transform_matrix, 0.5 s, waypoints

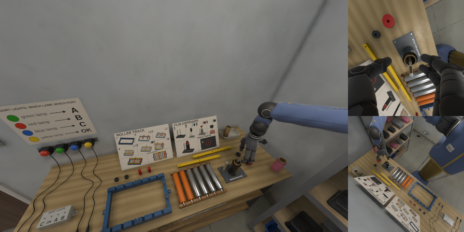R 595 -515 207, 1 0 -100, -96 28 -1, 72, tips 0 -48 176, 15 46 177, -15 46 178. Base. Camera 142 -15 882, 81 -5 -58, -7 -100 -1
matrix: -0.283 -0.959 0.012 0.595 -0.959 0.283 -0.001 -0.515 -0.002 -0.012 -1.000 0.207; gripper: 0.072; thumb: 0.000 -0.048 0.176; index: 0.015 0.046 0.177; middle: -0.015 0.046 0.178
base: 0.000 0.000 0.000

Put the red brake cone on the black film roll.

matrix: 0.480 -0.877 0.004 0.621 -0.877 -0.480 0.001 -0.582 0.002 -0.004 -1.000 0.175; index: 0.015 0.047 0.178
base: 0.000 0.001 0.000
